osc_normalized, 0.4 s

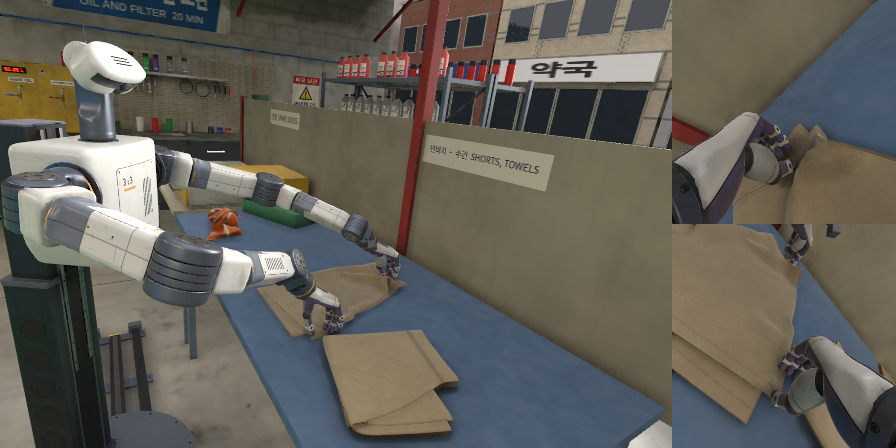R 586 -17 17, 6 -7 -100, 78 63 0, 31, tips 15 23 124, 21 70 125, 4 70 126, -12 71 122, -28 72 109. L 804 327 21, 17 5 -98, -93 -32 -17, 9, tips 14 -35 124, 21 -59 126, 4 -59 125, -13 -60 122, -28 -62 109. Base. Camera 601 -886 580, 1 95 -30, 100 2 8

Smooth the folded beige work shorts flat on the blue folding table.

[0.002, -0.005, -0.019, 0.000, 0.000, 0.000, 0.36, 0.006, 0.000, -0.005, 0.006, -0.001, 0.000, 0.000, 0.000, 0.000, 0.000, 0.000, 0.000, 0.000, 0.000, 0.000, 0.001, 0.003, -0.008, 0.000, 0.000, 0.000, 0.75, 0.007, 0.016, 0.005, 0.000, 0.000, 0.000, 0.000, 0.000, 0.000, 0.000, 0.000, 0.000, 0.000, 0.000, 0.000, 0.000, 0.000, 0.000]
